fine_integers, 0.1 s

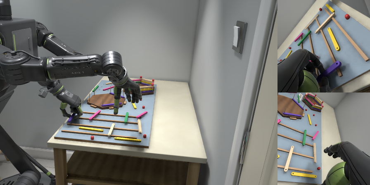R 619 -232 176, 2 7 -100, 33 94 7, 96, tips 15 -12 123, 21 106 124, 4 106 125, -13 107 122, -28 104 102. L 361 -94 29, -1 15 -99, -100 -8 0, 1, tips 18 -34 106, 19 -57 108, 7 -43 66, -10 -41 59, -21 -40 53. Base. Camera 760 -1135 557, -9 94 -34, 99 11 5
61872,-23248,17617,5285,30883,1112,9600,1503,-1206,12306,2110,10568,12423,397,10635,12531,-1253,10672,12161,-2814,10438,10221,36134,-9377,2929,-22274,20601,1688,88,1794,-3432,10609,1888,-5708,10814,668,-4333,6551,-958,-4070,5876,-2139,-4040,5335,0,0,0

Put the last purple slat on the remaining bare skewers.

61878,-23207,17624,5286,30882,1112,9600,1492,-1200,12307,2113,10562,12425,393,10631,12533,-1256,10666,12164,-2816,10434,10224,36815,-6698,5207,-22187,20739,1641,29,1792,-3832,10409,1940,-5364,10656,668,-4434,6465,-1056,-4158,5784,-2107,-4049,5315,-2,3,1
